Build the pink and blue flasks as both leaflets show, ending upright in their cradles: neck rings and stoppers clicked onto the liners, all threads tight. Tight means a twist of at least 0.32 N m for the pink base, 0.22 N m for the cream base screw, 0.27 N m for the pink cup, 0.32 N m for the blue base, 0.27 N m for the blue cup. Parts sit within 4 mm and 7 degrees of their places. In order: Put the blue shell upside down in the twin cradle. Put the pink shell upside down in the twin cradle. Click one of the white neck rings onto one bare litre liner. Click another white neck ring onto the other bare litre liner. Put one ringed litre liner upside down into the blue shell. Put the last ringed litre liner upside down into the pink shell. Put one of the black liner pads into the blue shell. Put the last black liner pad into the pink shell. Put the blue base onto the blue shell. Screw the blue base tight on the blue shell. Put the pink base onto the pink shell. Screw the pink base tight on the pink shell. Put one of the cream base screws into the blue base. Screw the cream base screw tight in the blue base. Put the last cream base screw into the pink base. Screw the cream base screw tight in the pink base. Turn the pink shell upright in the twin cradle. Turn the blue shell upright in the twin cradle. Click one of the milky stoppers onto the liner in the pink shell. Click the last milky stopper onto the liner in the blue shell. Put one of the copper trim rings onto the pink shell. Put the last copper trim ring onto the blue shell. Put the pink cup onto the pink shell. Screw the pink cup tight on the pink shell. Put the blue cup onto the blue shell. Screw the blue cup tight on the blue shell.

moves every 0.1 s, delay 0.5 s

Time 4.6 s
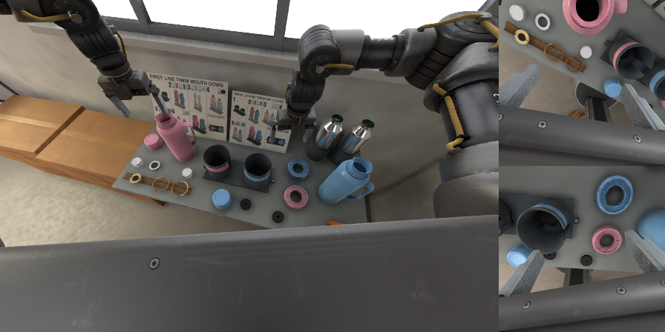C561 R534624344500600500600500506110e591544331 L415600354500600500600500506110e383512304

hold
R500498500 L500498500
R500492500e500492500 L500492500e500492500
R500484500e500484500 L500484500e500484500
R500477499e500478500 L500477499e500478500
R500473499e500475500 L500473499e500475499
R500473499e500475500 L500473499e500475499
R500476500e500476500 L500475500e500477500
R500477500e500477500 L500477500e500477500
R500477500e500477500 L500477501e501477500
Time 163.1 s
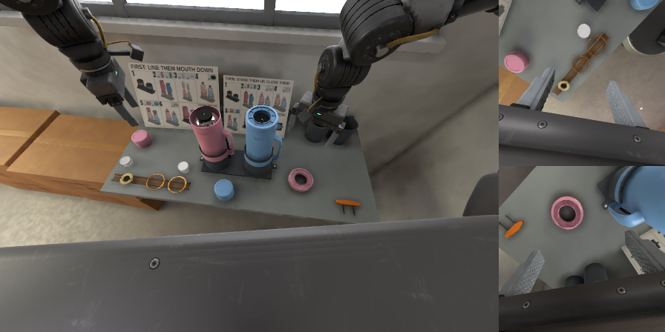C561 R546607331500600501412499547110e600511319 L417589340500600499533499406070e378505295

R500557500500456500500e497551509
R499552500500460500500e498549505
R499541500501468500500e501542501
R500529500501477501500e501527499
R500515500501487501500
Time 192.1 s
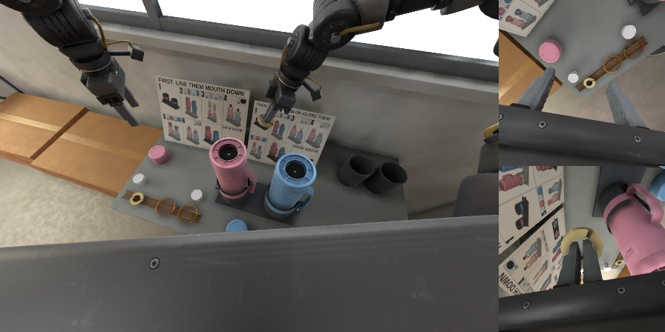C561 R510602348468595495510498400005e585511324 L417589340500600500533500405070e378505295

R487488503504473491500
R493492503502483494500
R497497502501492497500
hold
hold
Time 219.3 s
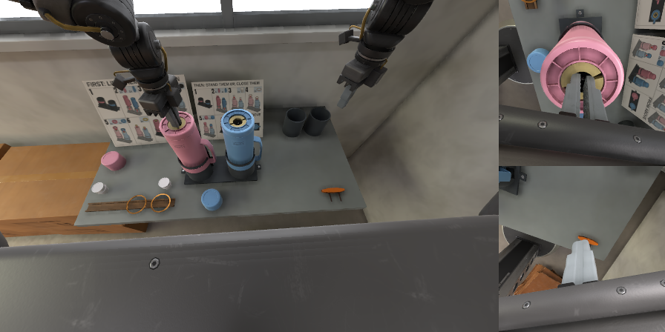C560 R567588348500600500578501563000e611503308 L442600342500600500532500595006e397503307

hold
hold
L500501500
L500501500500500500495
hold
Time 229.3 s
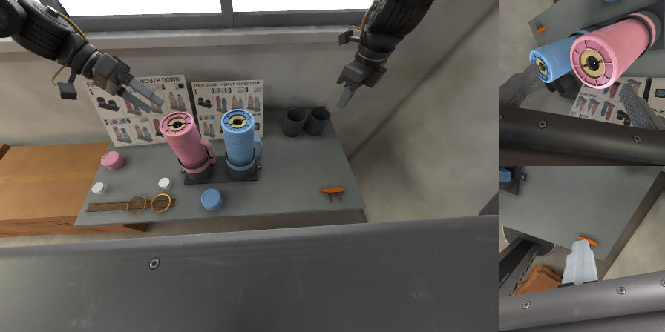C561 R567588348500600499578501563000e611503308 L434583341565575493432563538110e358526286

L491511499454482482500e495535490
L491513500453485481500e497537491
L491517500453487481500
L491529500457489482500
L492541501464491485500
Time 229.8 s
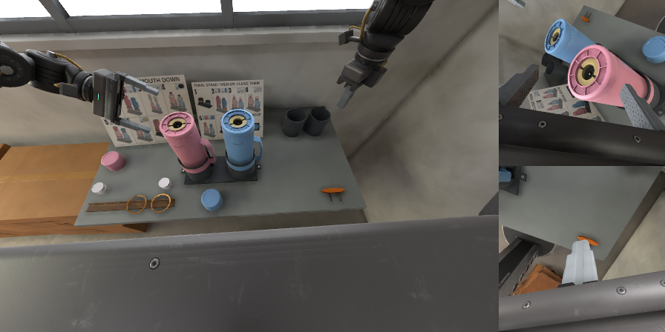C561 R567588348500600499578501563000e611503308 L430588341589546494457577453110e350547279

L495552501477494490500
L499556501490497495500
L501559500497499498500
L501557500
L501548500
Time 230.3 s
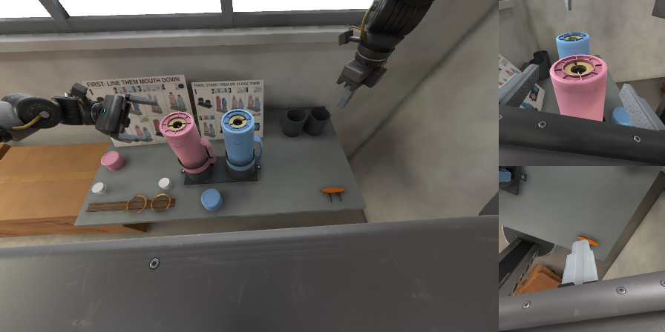C561 R567588348500600499578501563000e611503308 L425597341599510496494521403110e349567274

L501535500
L500519499
hold
L500500500
hold
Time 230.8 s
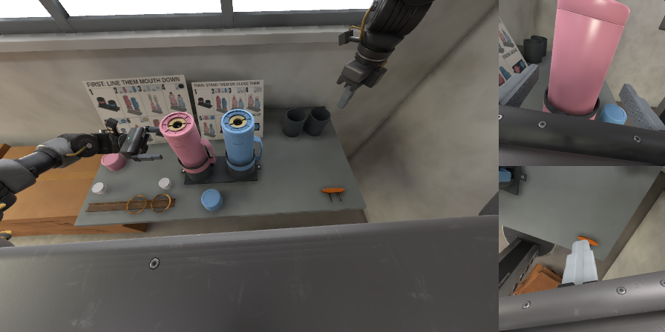C561 R567588348500600499578501563000e611503308 L423626341600500500500500400110e356584277

L502500501
L511499501
L523499500
L533500500
L538500500
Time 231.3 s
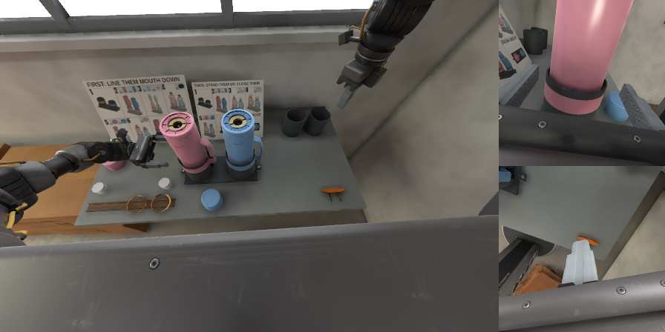C560 R567588348500600499578501563000e611503308 L424635341600500500500500400110e360589280

L535499501
L529500500
L525500500
L521500500
L512500500
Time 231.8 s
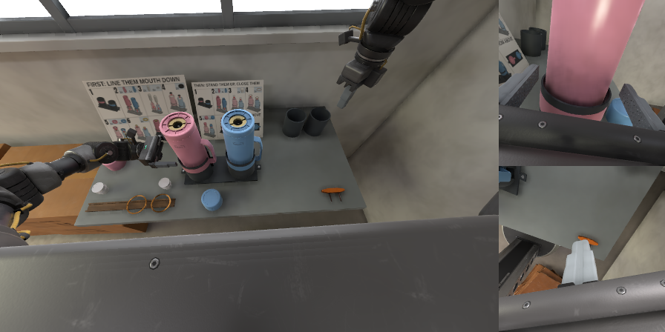C560 R567588348500600499578501563000e611503308 L434635341600500500500500400110e361590280

L505500500
hold
L500500500500500501460
L500500499500500501460
L500500499500500500460
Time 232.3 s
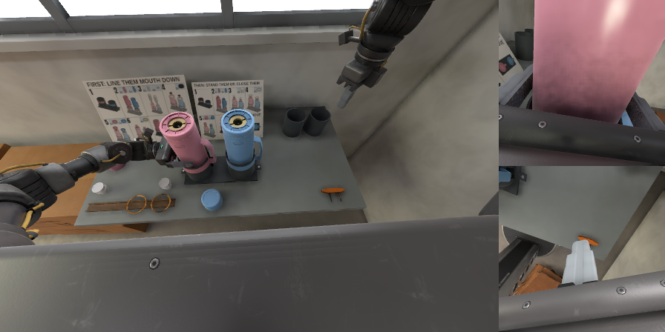C561 R567588348500600499578501563000e611503308 L447635341600500500500500400110e364595282

hold
L500500499499500500490
L500500499499500500490
L500500499500500500490
hold
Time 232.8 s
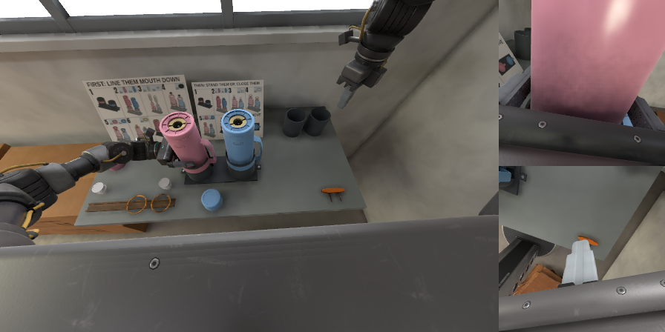C561 R567588348500600499578501563000e611503308 L448635342600501501501500400106e364595282

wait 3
L500488499
L500475499e490487497
L500459500e487482497
L500452499e486481494
L500449499e486480493
L500451500502500499500
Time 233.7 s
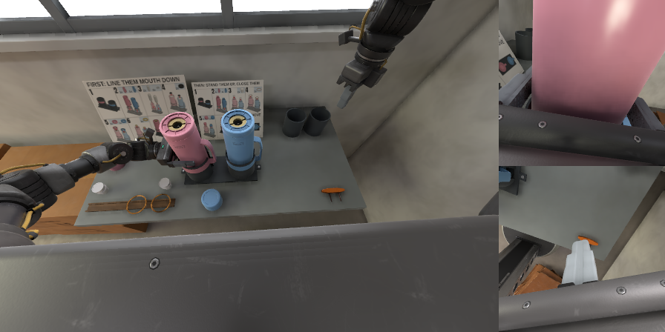C561 R567588348500600499578501563000e611503308 L448635341600501501501500400105e364595281

L500459500511500499500
L500471500522500500500
L500481500535500500500
L500488500543500501500
L501491500548499501500
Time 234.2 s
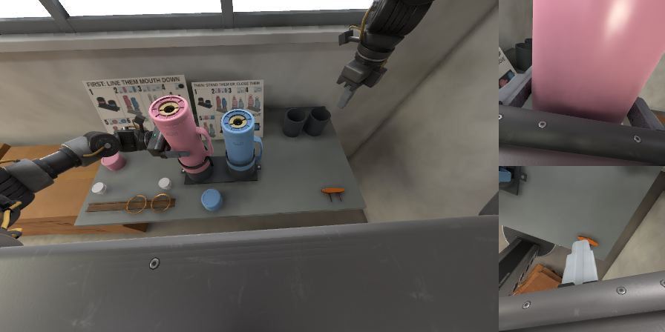C561 R567588348500600499578501563000e611503308 L448617341600501501501499400105e358587279

L501490500548499501500
L500490500547500501500
L500490500548500501500e497489501
L500492499548499501500e497489501
L500493500548499501500
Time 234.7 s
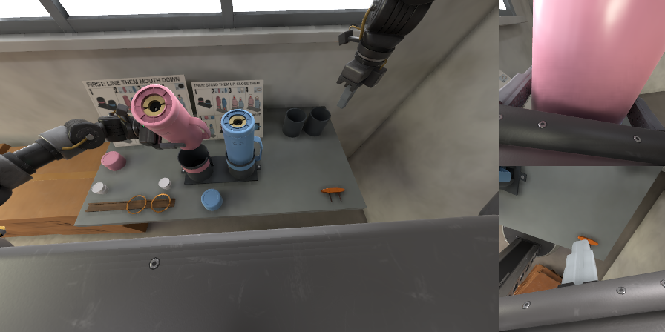C561 R567588348500600499578501563000e611503308 L448603341600501501501544410105e354580277

L500496500548500501500
L501499499548500502500
L501502499548499502500
L500502500548499502500
L500502500548500502500
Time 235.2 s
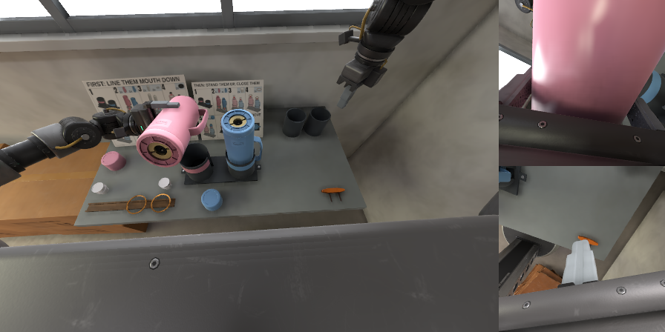C561 R567588348500600499578501563000e611503308 L448599342600501503500597477105e353575277

L500502500548500502500
L501502500546499502500
L501502499542499502500e500494503
L500501499534500502500
L500501499524500501500
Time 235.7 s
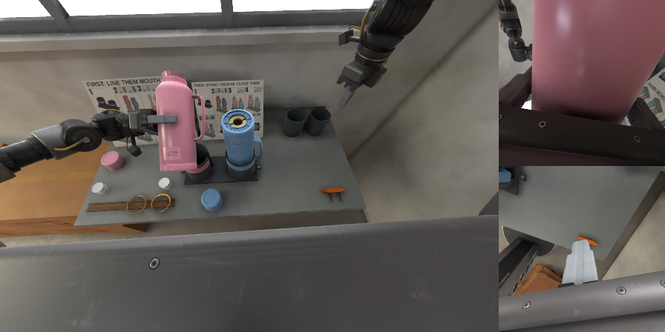C561 R567588348500600499578501563000e611503308 L448599342600500505497579561105e352573278

L500508500513500501500
L501515499505500500500
L500520499501500500500
L500523499
L500529500
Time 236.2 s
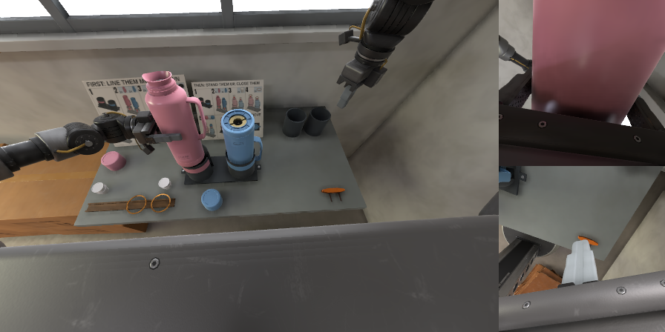C561 R567588348500600499578501563000e611503308 L448600342600500506494513599105e352570279

L501534500
L501537499
L500539499500500500500
L500536500
L501532499
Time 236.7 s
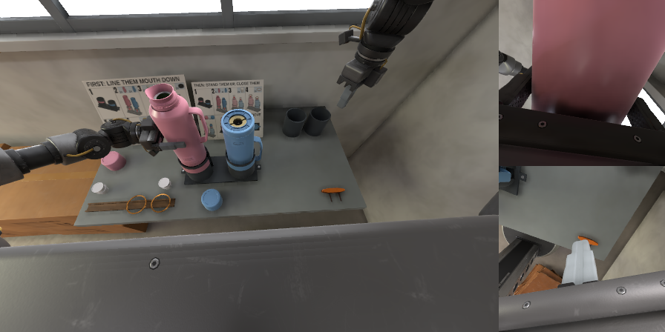C561 R567588348500600499578501563000e611503307 L448608342600500506494501600105e354574281

L501522499
L500515500
hold
L501501500
hold
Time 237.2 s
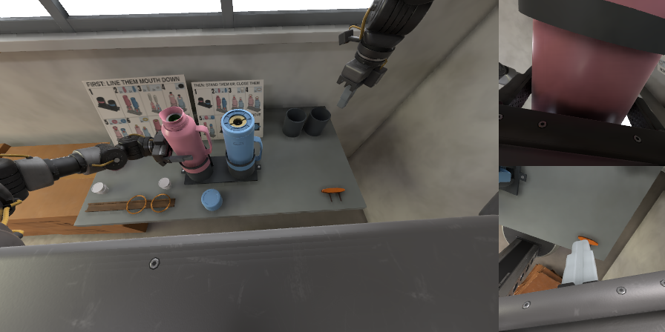C561 R567588348500600499578501563000e611503307 L448628342600499506494501600105e360585283

L500500499
L500501499500500500510
hold
hold
hold
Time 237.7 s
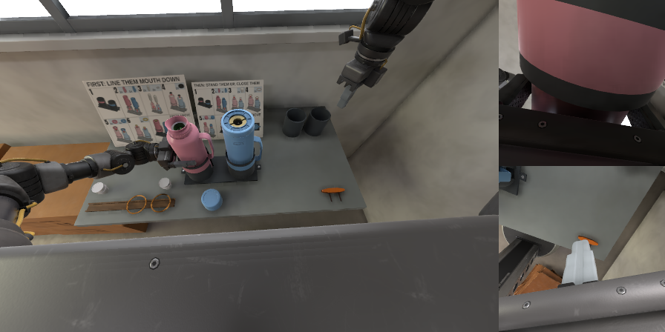C560 R567588348500600499578501563000e611503308 L448635342600499506494500600105e363589284

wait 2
R494505499501497504540 L489500500
R486512499502494510540 L476500499
R476522498502490519540 L464500498
R466529498503486526540 L459500497
R460534497505483531540 L462500497
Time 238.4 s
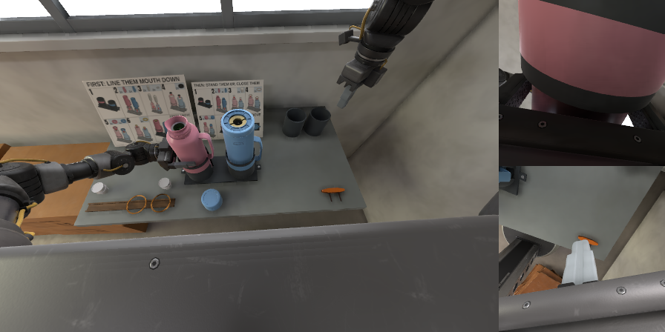C561 R567588348500600499578501563000e611503308 L448635342600499506494500600110e363589284

R457536496507482533540 L470499498
R456536496509483535540e529560495 L483499499
R456535496511484536540e521561496
R457534496514486536530e515561497
R458534496516488536500e506566500 Le500500500
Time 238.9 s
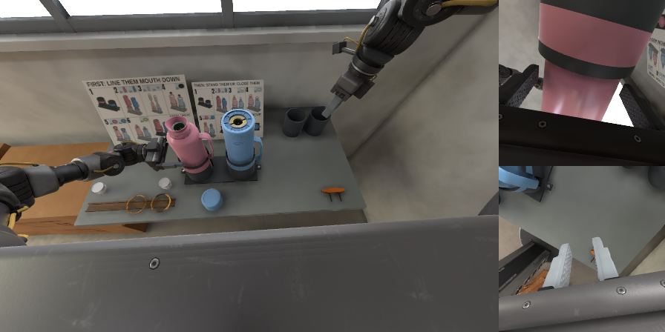C560 R557596348476597501567516573036e620514308 L435635341600500506494500600110e359588280

R458534496517490536500
R459532497518492535500
R463530497518494534500
R467528496516496531500
R476522496513498524500
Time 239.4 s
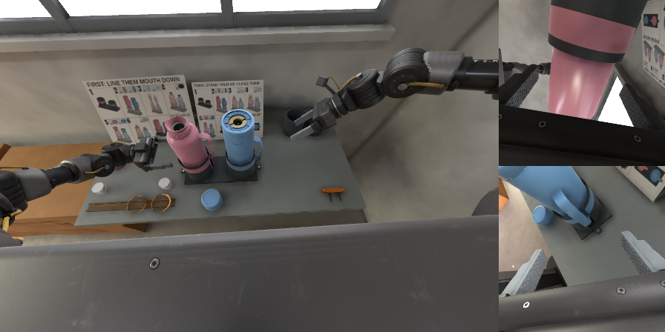C561 R535614346426567500527530592108e631543307 L427635340600499506494500600110e358588278

R483514497509499516500
R491506499505500508500
hold
R500500500500501501500 L500500500
hold
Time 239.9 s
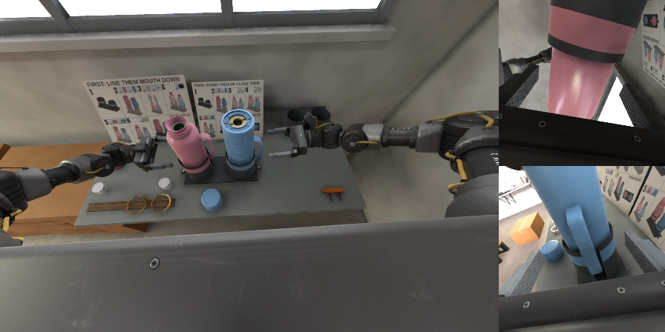C561 R515630344401515499501509600110e623579308 L427635340600499506494500600110e358588278

hold
R490501499
R481503499
R472504500
R469503501e478507512
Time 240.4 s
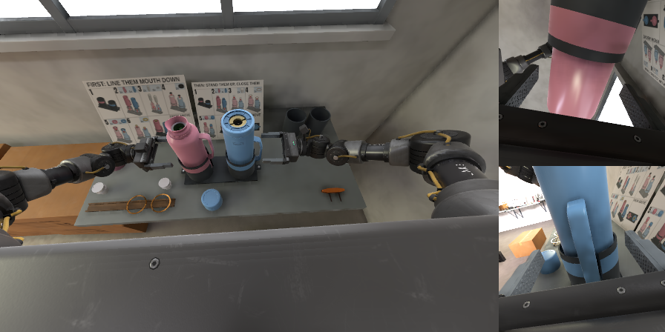C561 R511634344400500499499500600110e618591308 L427635340600499506494500600110e358588278

R470502500
R475500500
R478500499500500500500
R482500499
R489500500
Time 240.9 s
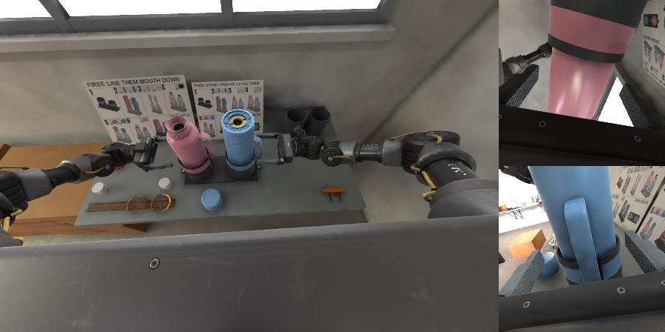C561 R504635344400500500500500600110e614593310 L427635340600499506494500600110e358588278

hold
hold
R500500500500500500460
R500500500500500500460
R500500499500500500460
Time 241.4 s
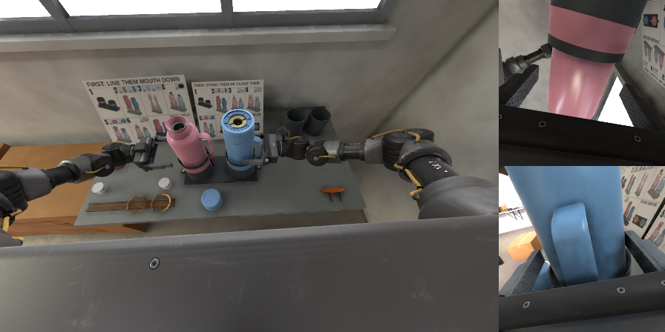C561 R491636344400500499499500600110e605596314 L427635340600499506494500600110e358588278

R500500499500500500490
R500500499500500500490
R500500499500500500490
hold
hold
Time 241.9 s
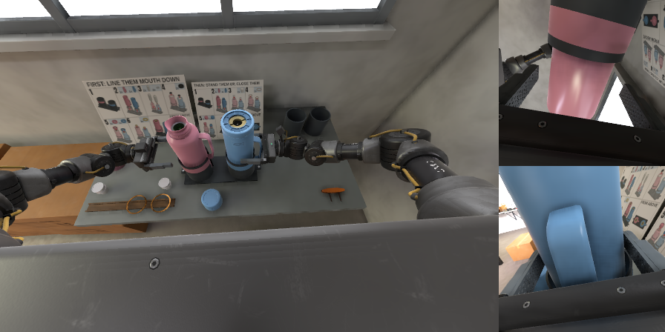C561 R490636344400500499499500600104e604596314 L427635340600499506494500600110e358588278

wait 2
R500488499
R500475499
R500459499e512475507
R500452499
R500448499
R500450500502500501500
R500459500511499501500
R500470500522499502500
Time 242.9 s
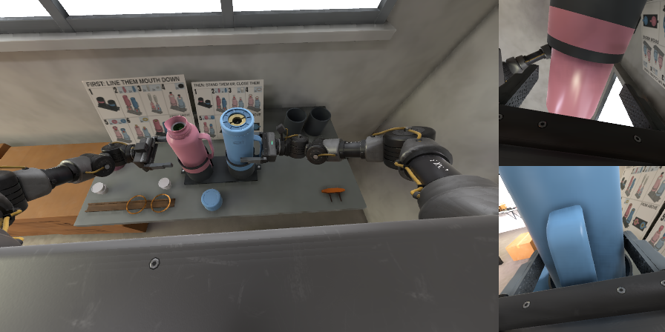C561 R490632344400501500500500600104e606593314 L427635340600499506494500600110e358587278

R500481500534499502500e500485505
R501487500543499502500e499485505
R500491499547499502500e498487505
R500491500549500502500e498487505
R500491500547500502500
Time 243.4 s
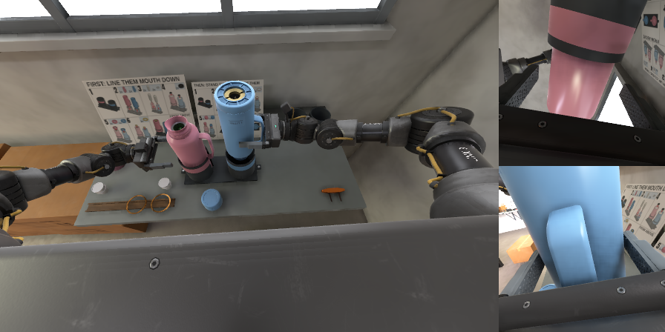C561 R490608344400501499499494600104e612579317 L427635340600499506494500600110e358587278

R500490499547500502500
R500492499548499502500
R500493499549499502500e496487505
R500496500547499503500
R500499500548500503500
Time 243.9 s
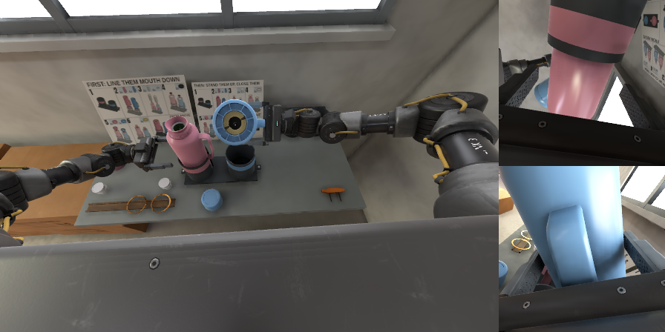C561 R490602344400500498499427568104e612572320 L427635340600499506494500600110e358588278

R500502499548500503500
R501501499548500503500e494492505
R501502499549499503500
R500502500548499503500e496500502
R499502500545499503500
